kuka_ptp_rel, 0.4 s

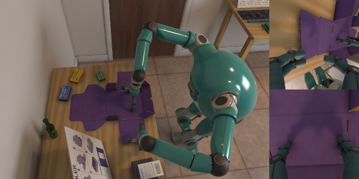R joints 136 42 -107 96 99 -63 170, 531 -19 18, 16 -1 -99, -2 -100 1, 126, tips 0 -73 146, 12 70 146, -12 72 146. L joints 86 90 -59 100 -54 66 -67, 507 254 56, 1 -57 -82, -1 -82 57, 42, tips 0 32 130, 12 -28 131, -12 -27 132. Torso joints 359. Base. Camera 639 791 1172, -10 -61 -79, -99 12 3

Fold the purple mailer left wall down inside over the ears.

R: GRIP(111.7)
R: SET_thumb({thumb_x 0.0, thumb_y 1.1, thumb_z -0.2})
R: SET_middle({middle_x 0.0, middle_y -3.0, middle_z -0.5})
L: PTP_REL {A1 -2.34, A2 -1.41, A3 -0.61, A4 0.27, A5 -1.24, A6 -3.05, A7 -0.59}
L: GRIP(45.0)
L: SET_index({index_x 0.0, index_y 0.2, index_z -1.4})
L: SET_middle({middle_x 0.0, middle_y -1.5, middle_z -2.4})
